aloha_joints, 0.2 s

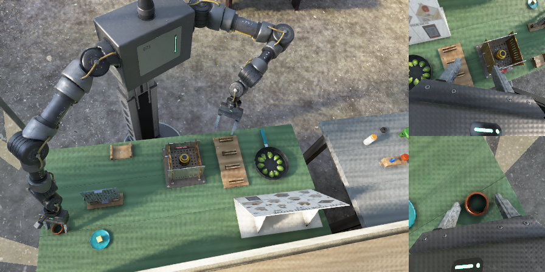R joints 46 69 -126 65 2 -12 -31, 306 -741 20, 28 -32 -90, -75 -66 0, 79. L joints 87 40 -104 124 -44 -22 -77, 482 108 317, 29 -49 -82, -86 -51 0, 70. Torso joints 942. Base. Camera 838 -495 1460, -30 38 -87, 65 75 11
[1.520, 0.691, -1.815, 2.159, -0.759, -0.388, -1.336, 0.64, 0.795, 1.201, -2.208, 1.131, 0.035, -0.203, -0.538, 0.72, 0.942, 0.000, 0.000, 0.000]

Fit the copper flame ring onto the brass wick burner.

[1.520, 0.692, -1.815, 2.159, -0.759, -0.389, -1.336, 0.64, 0.795, 1.202, -2.207, 1.133, 0.035, -0.203, -0.538, 0.37, 0.942, 0.000, 0.000, 0.000]
